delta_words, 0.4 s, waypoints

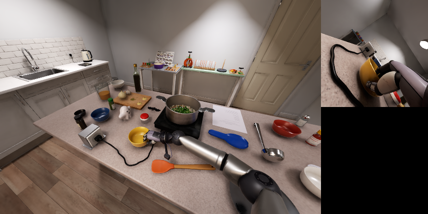R -80 517 383, -46 86 23, -82 -51 25, 1, tips 14 30 104, 18 46 105, 3 41 104, -12 41 103. Base. Head 23 35. Camera 1466, 0 58 81, 100 0 0

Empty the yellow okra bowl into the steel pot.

R right 0 tipaway 0 open 27t499487500i500514500m501517501r499520500 B500500500 E500500
